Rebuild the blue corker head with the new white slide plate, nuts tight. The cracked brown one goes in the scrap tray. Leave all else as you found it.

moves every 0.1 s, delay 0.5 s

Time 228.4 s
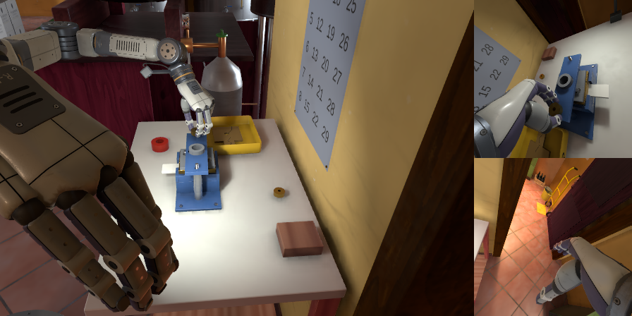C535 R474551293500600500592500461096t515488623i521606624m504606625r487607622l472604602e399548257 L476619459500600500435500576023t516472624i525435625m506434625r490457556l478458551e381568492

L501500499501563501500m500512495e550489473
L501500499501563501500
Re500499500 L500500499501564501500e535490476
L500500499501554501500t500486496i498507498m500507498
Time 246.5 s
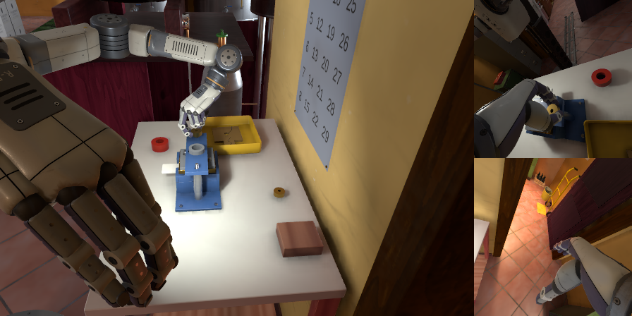C535 R474551294500600500592500461096t515488623i521606624m504606625r487607622l472604602e399548257 L475620460500600500584500554014t522467623i523440624m506434625r490457556l478458551e421560478

Lt497508500i500493500m500494500r500500501l500500501
Lt492512501i499489501m500491500r500500503l501502503
Lt490512501i499489501m500494500r500501504l501503504
Li499491501m500498500r500502507l500501503
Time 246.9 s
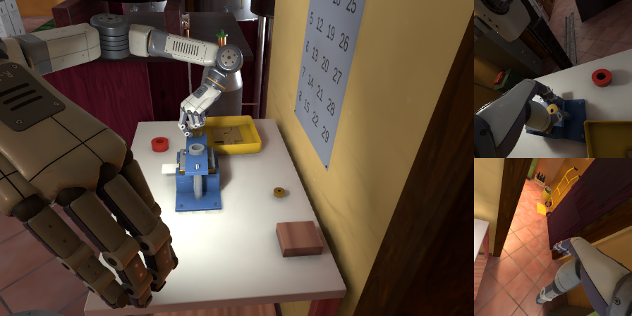C535 R474551294500600500592500461096t515488623i521606624m504606625r487607622l472604602e399548257 L475620460499600500583501555015t523467623i524440624m507434625r490457556l478458551e421560478

Lt497502500i500498500m500501500r500501504l500501502
Li501502500r500499504l500500502
Lt500498500r500500502
L500493500500498500500r500500502l500500502
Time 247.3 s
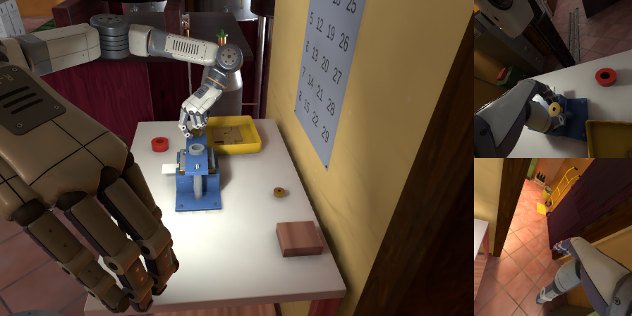C535 R475551293500600500592500461096t515488623i521606624m504606625r487607622l472604602e399548257 L476620459500600500581500558031t521475624i524431625m506427625r490458557l478458552e421560478

L500483499500495500500
L510477494500480500500r500501501l501500502
L522478486500462500500r500501501
L534486479500448500500
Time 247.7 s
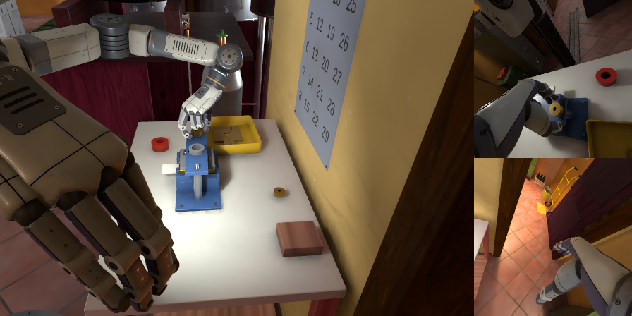C535 R475551293500600500592500461096t515488623i521606624m504606625r487607622l472604602e399548257 L476620459500600500581500559042t515482624i523424625m506425625r490459563l478461556e420560478

L540494475500443500500r500500501l500500501
L542503474500441500500
L541510474500441500500
L539516475500441499500
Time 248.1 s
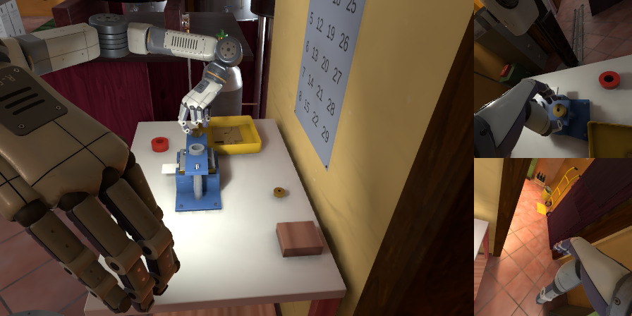C535 R475551293500600500592500461096t515488623i521606624m504606625r487607622l472604602e399548257 L477615458500600500575500566040t515481624i524426626m506425625r490459565l478461558e419560478

L538520476500442499500
L535522478500445498500
L531521480500450498500
Re500500501 L527519482500456498500e507497495
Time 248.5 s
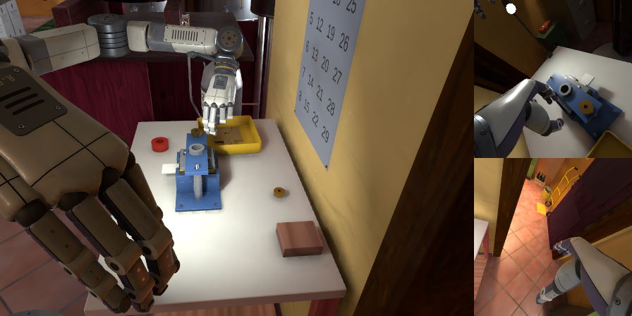C535 R475551293500600500592500461096t515488623i521606624m504606625r487607622l472604602e399548257 L492612450500600501513499599040t515481624i524426626m506425625r490460566l479461559e419560479

L526518483500459498500
L526517483500460499500
L524517484500461499500
L525518484501460499500
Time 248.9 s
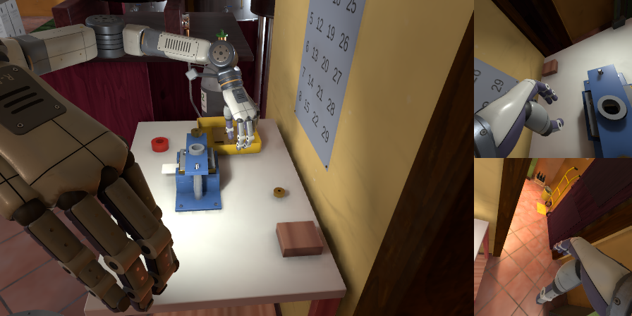C535 R475551293500600500592500461096t515488623i521606624m504606625r487607622l472604602e399548257 L506618441499600501441499581040t515481624i524426626m506425625r490460566l478461559e417561480

L526519483501458499500e534506471
Re501501501 L528520482501456499500e538510461
L529524481501452500500e542512450
L527524483501453500500e541510444
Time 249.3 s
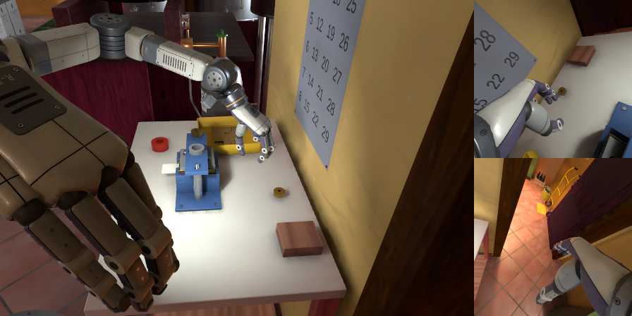C535 R475551293500600500592500461096t515488623i521606624m504606625r487607622l472604602e399548257 L517625435499600500407499537040t515481624i524426626m506425625r490460566l478461559e421560477

L519522488501463499500
L510515494501476499500
L503508498501488500500
L500503500
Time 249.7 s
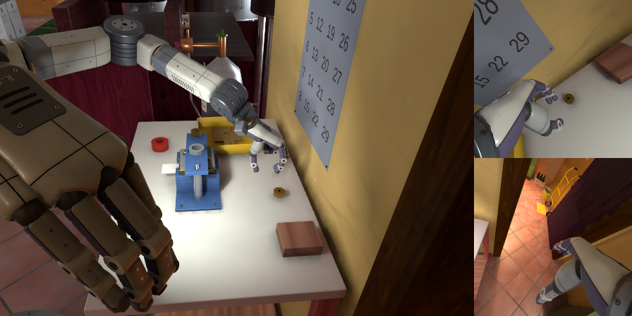C535 R475551293500600500592500461096t515488623i521606624m504606625r487607622l472604602e399549258 L527632429500600499401499483040t515481624i524426626m506425625r490460566l478461559e434562467

hold
L500501500
hold
hold
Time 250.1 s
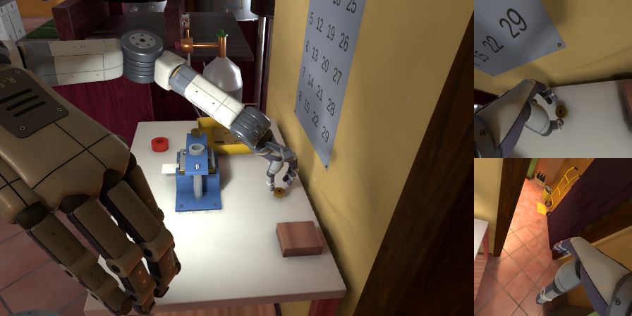C535 R475552293500600500592500461096t515488623i521606624m504606625r487607622l472604602e399549257 L535640424500600500422500438040t515481624i524426626m506425625r490460566l478461559e446566450

hold
L500506500
L500511499
L500514499
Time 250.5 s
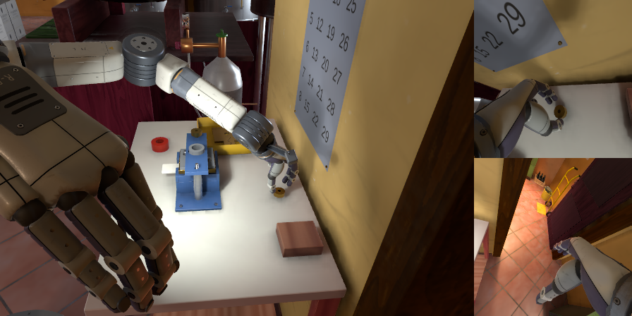C535 R475551293500600500592500461096t515488623i521606624m504606625r487607622l472604602e399549257 L535641424500600500425500434040t515481624i524426626m506425625r490460566l478461559e447566448

L501512499t500494500i500506500m500506500
L500508500t500497500i500502500m500502500
L500503500t501485497i499508498m500507498r500500498l500500499
Lt500496500i500506500m500505500r500501500l501500500
Li500504500r500501500
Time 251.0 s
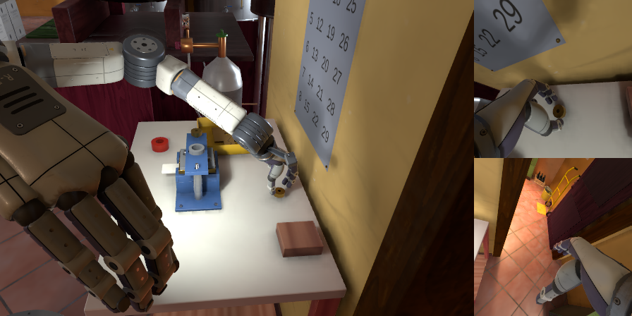C535 R475551293500600500592500461096t515488623i521606624m504606625r487607622l472604602e399549257 L535643424500600500424500434040t515481624i524426626m506425625r490460566l478461559e448567447

Lt500497500i500501500m500502500
Lt502480494i499506498m499507497r500499498l500500498
Lt504466486i498513495m499513494r500500497
Lt504466485i498516495m499516493r500500497l500500497
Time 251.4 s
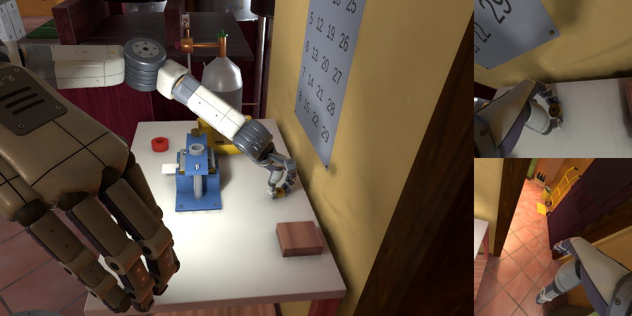C535 R475551293500600500592500461096t515488623i521606624m504606625r487607622l472604602e399549257 L535646424500600500424500435031t515475624i524430625m506429625r490460566l478461559e448569446

Lt503466485i498519494m500519492r500500497
Lr500500497l501499498
Lr500500497l501499498
L500496500500499500500t503468486i497516495r500500497l500499498
